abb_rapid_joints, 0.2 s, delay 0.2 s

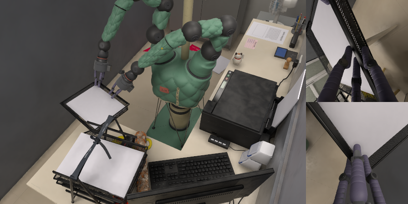R joints 39 -39 74 95 32 16 -152, 405 -388 832, 54 3 -84, 83 -20 53, 22. L joints -43 2 88 57 -52 8 157, 437 -258 832, 41 -53 -74, -79 19 -58, 22. Torso joints 118. Camera 1233 501 1948, -57 -35 -75, -48 88 -4
T_ROB_R: MoveAbsJ [39.2,-39.2,74.5,94.8,31.6,15.9,-151.9], vmax, fine, tool0;
T_ROB_R: g_MoveTo 21.6;
T_ROB_L: MoveAbsJ [-43.2,2.3,87.6,56.9,-51.6,7.6,156.5], vmax, fine, tool0;
T_ROB_L: g_MoveTo 21.6;
Set_torso [118.1];

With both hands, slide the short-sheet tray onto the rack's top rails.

T_ROB_R: MoveAbsJ [39.1,-40.5,73.4,95.8,31.4,16.8,-151.4], vmax, fine, tool0;
T_ROB_R: g_MoveTo 0.1;
T_ROB_L: MoveAbsJ [-43.8,-1.0,90.3,55.7,-53.9,8.6,158.1], vmax, fine, tool0;
T_ROB_L: g_MoveTo 0.0;
Set_torso [161.4];
